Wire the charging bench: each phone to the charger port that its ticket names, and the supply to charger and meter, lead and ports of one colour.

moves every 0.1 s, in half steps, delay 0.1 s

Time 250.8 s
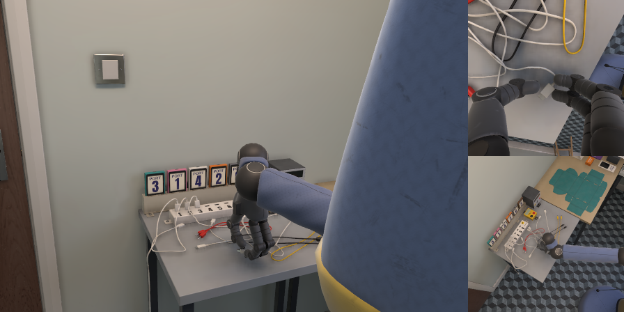C518 R518638488499600501558501419021t500478658i515521660m485521660e601589398

hold
R498496497500478500500
R497498492502452499500
R495504489505428497500
R494508485509414496500
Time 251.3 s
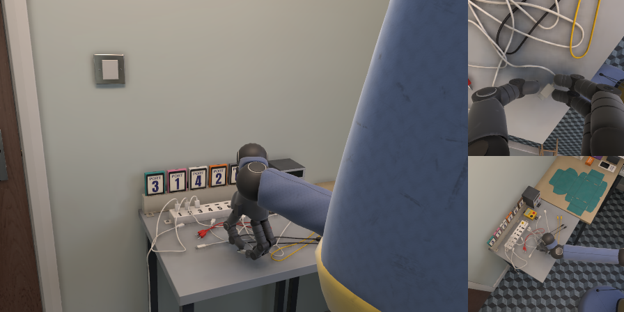C518 R518638487500600502580501440021t500478658i515521660m485521660e601590395

R496510483514406495500
R500512483519406496500
R504510485522416499500
R505508487521430502500
R503504490517454503500
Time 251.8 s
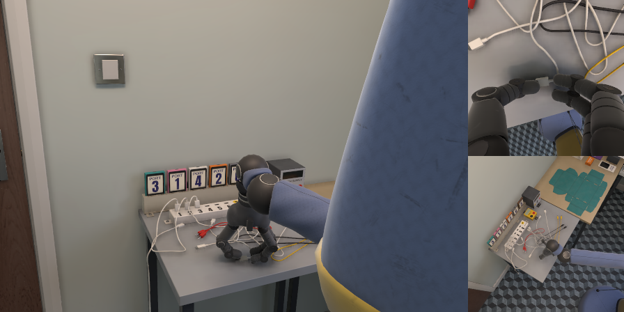C518 R517641484497599517599501514021t500478658i515521660m485521660e606593380

R501502494511476502500t500495500i500504500m500504500
R499502496506490501500t500494500
Rt500494501i500504500
Rt500495501
Rt500494502i500503500m500503500
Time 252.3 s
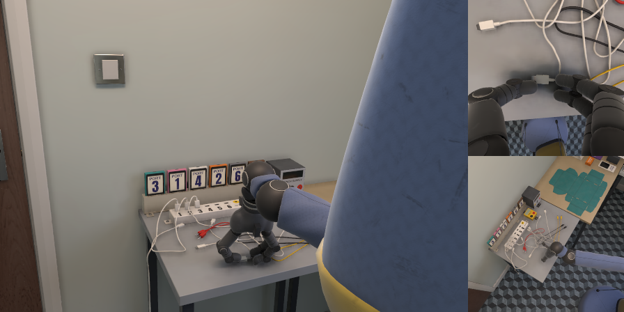C518 R517642484494598521597501526030t500473657i515525660m485525660e607594375

Rt500487503i500508500m500508500
Rt500487503
Rt500493501
Rt500500499
R500490500492500499500t500504498m500502500
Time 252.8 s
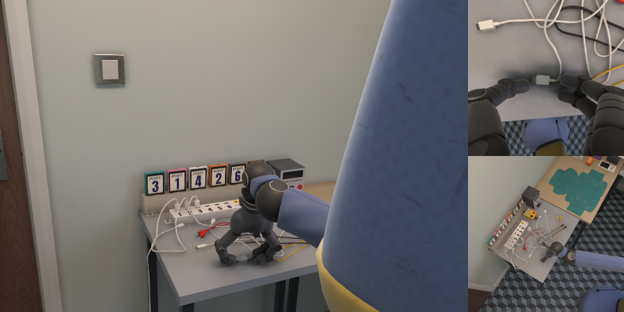C518 R517642484494598521597501525048t500462660i515533660m485532660e607594375

R500482500483500497500m500502500
R498470501473500493500t500502500m500501500
R498466501469500490500
R497474502475500493500
R499488498
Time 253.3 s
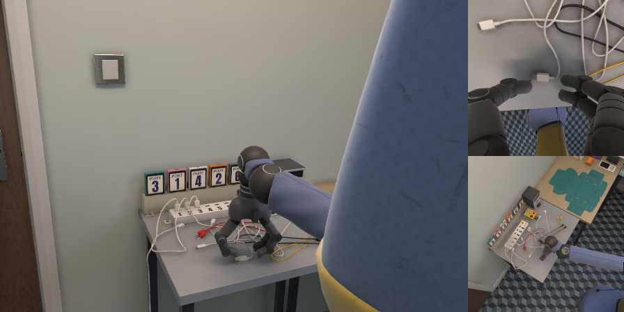C518 R517637484499600501597501525046t500465659i515533660m485533660e597593384

hold
hold
hold
hold
hold
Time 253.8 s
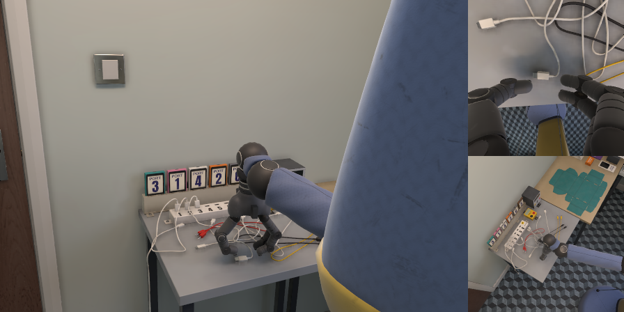C518 R518636484499600499597501525046t500465659i515533660m485533660e596592384

hold
R502496499500508503500t500503500i500495500m500496500
R502496499501518504500t500510500i500488500m500488500
R500494497501534504500t500512500m500488500
R502494499499548506500t500502499i500499499m500500499
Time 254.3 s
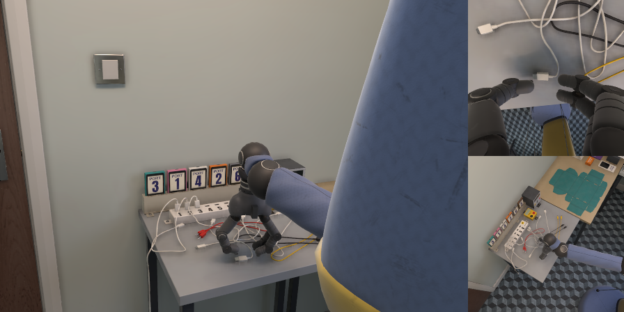C518 R518636484497600500599503512029t500473659i515524661m485525660e596593383

R504494499497564510500t500504498i500498498m500499499
R504494499495574511500t500501500i500498500m500497500
R504494499496572505500m500496501
R504494499497564500500t500499501i500501501m500500501
R504492499498564497500t500503499i500497499m500498499e521496527
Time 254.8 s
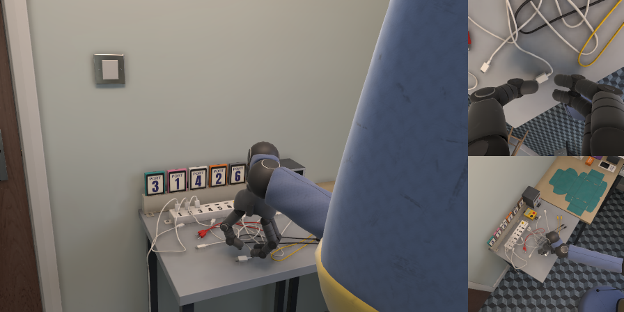C518 R518635485490600501588509454024t500476659i515522660m485522660e596593383

R503492500496570498500t500502500i500499500m500499500e522494531
R502494499498576497500t500502499i500497499m500497499
R504498499501576494500t500505498i500495498m500494498
R506500501501568492500t500501500i500499500m500499500
R506502501501554494500t500499501i500501501m500501501
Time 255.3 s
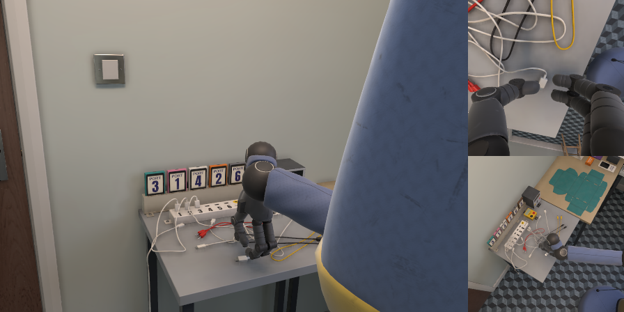C518 R519635485496600505542507410016t500480657i515518659m485518659e606590395

R504500502500538497500
R502504499499526498500
R502512499
R499526496500504500500
R499530496
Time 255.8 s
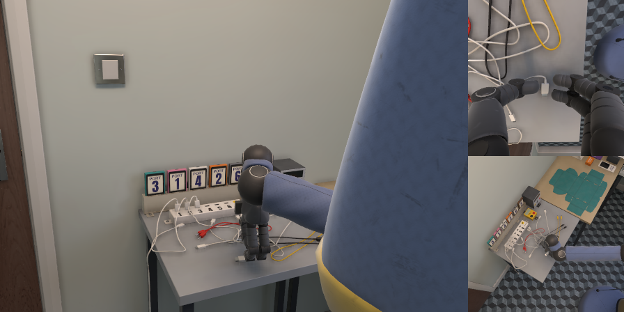C518 R520639486499600506522506403021t500477658i515520660m485521660e606589398

R500528497
R500518497
R499508498
hold
hold
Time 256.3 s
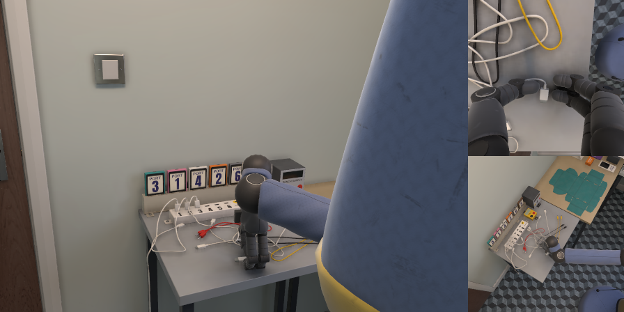C518 R520643486499600506522506403021t500477658i515521660m485521660e603590394

hold
Ri500501500
hold
hold
R499500498
R494504499500504500500i500500501
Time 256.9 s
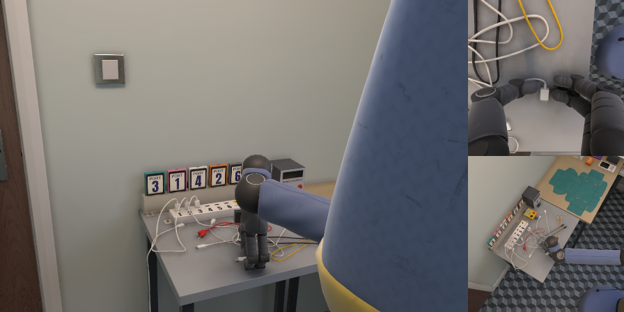C518 R520643486499600506522506403021t500477659i515521659m485521660e603590394

R492504499
R494506499
Rt500505500i500496501m500496501
hold
Rt500505500
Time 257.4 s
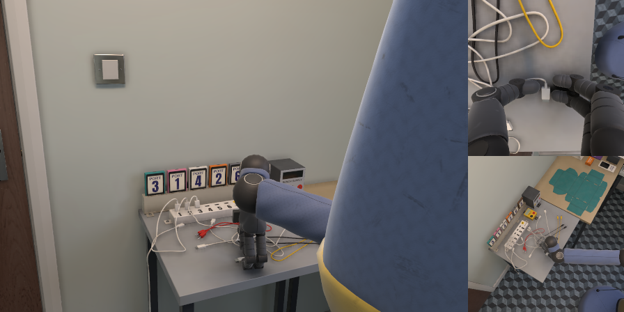C518 R519644486499600505521505402015t500480659i515518659m485518659e602590395

Rt500501500i500500501m500500501
Rt500501499i500499501m500499501
Rt500505497i500496499m500496499
Rt500508495i500493498m500493498
R500506497t500508496
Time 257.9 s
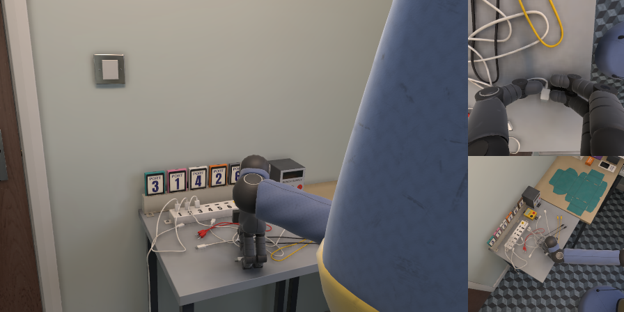C518 R519644486499600505521505402008t500484657i515514658m485516658e602590395

Ri500496499m500493499
Rt500507497
R500506497i500498500m500492499
Rt500508497
Rt500508496
R500508497
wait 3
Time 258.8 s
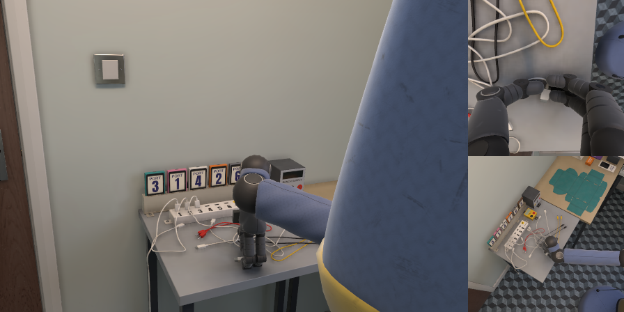C518 R519644486498600505521506402006t500485657i515509657m485517658e601590394

hold
R500508497
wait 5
Rt500507497
Rt500502499i500504501m500496500
Rt500496501i500509503m500501502
Rt500494501i500510503m500503502
Rt500493502i500509503m500504503
R500506497502502499500t500494501i500509503m500505503
Rt500495502i500509504m500505504
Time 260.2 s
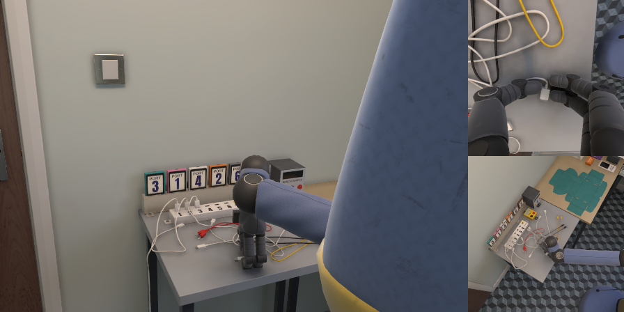C518 R519644486498600505521506402013t500480658i515515658m485517658e601590394

Rt500496502i500509504m500506504
R501508494500502500500
R501508494497506500500i500508504m500506504
R501510494495508496500i500508505m500507505
R503510493493508497500i500508505
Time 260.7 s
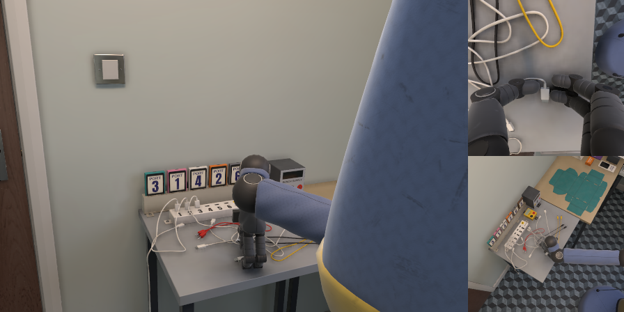C518 R519644486499600504517504402019t500477658i515519658m485518658e602590397

R503510493494508499500t500505501i500499503m500498503
R501508492i500497501m500497501
Ri500496501m500496501
Rt500499500i500500501m500500501
Rt500502498i500498499m500498499
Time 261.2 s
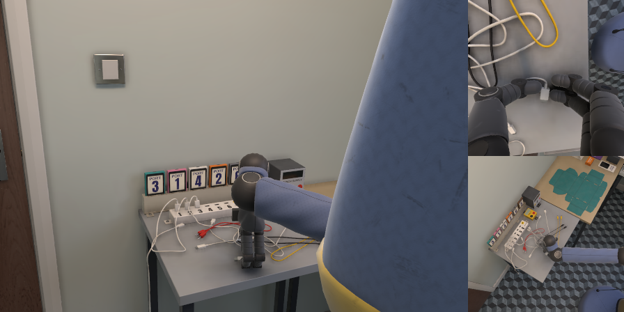C518 R519644486500600501513501401013t500482658i515517659m485516659e602589398

Rt500506497i500495498m500495498
R500508497t500509496i500494497m500493497
hold
Ri500496499
R502508496t500507497
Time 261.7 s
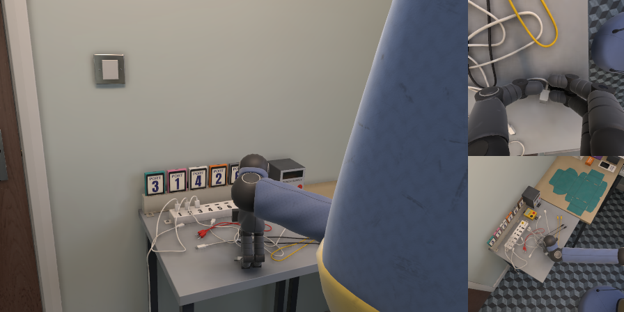C518 R519644486500600501513501401007t500484656i515511656m485516658e601589398

R502508496500500497500m500492498
Rt500507497
hold
hold
R502510496
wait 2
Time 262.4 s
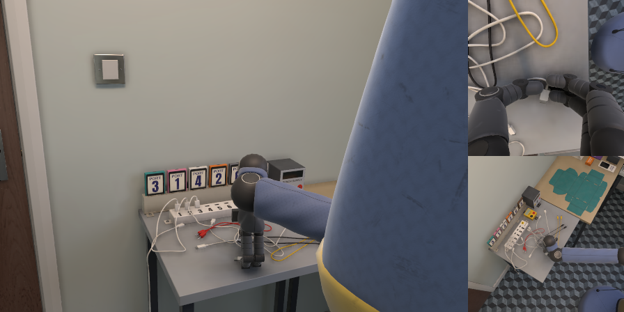C518 R519644486500600501513501401006t500484656i515509656m485516658e601589398

R502502496
R502494496
R500482497
R500472497t500508496i500498500m500490497
R500474497
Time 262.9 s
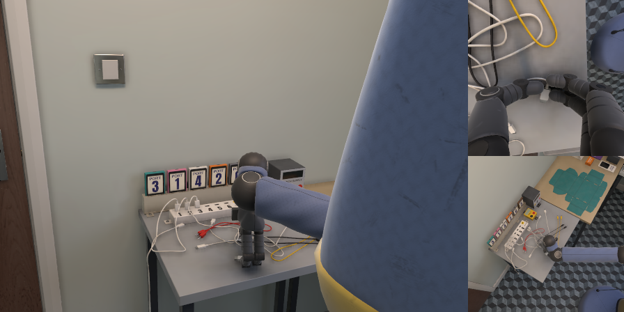C518 R519641486501600501513501401005t500485657i515509656m485516660e604588401

hold
hold
Rt500509496i500498500m500489496
hold
hold
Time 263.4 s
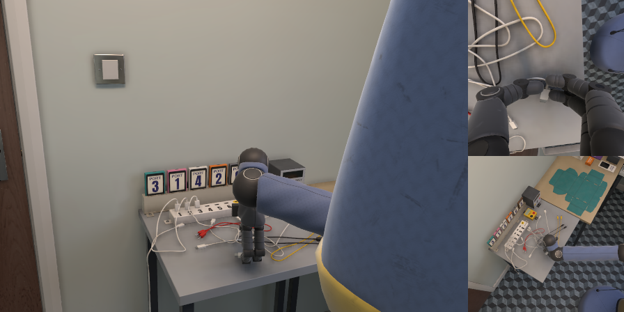C518 R519640486501600501513501401005t500485658i515508657m485516661e605588402

hold
R500494497t500512493i500496498m500487494
R500490497t500514492i500494497m500485493
R500486497
R499488498t500514491
R499492498t500514491i500495497m500483492
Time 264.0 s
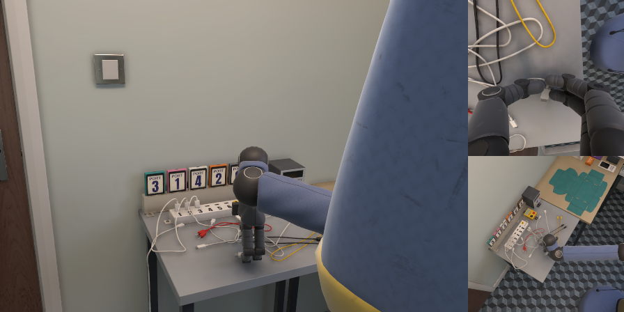C518 R519639485501600501513501401003t500486659i515507657m485516661e606587403

hold
hold
R502496499499492496500
R499498498500482490500t500513492i500496498m500485493
R497500500503472483500t500512492
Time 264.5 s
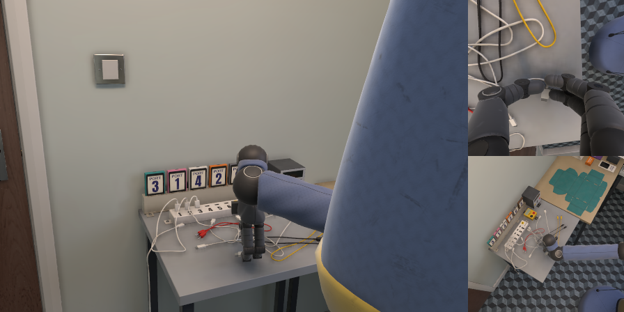C518 R519638485506600501522500402003t500486659i515507657m485516662e607586406

R497500500502464479500t500512493i500497499
R497500500501456474500t500511493
R494500499500454473500
R494500499501462477500m500486494
R497500500500472483500
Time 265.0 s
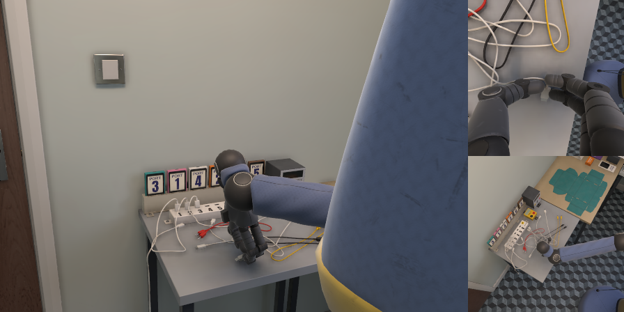C518 R519639486525596508552493415003t500486659i515507658m485516662e610580420

R498500497500484493500
R500498497499494498500
R500498497
Rt500511493
Rt500507495i500501500m500490495
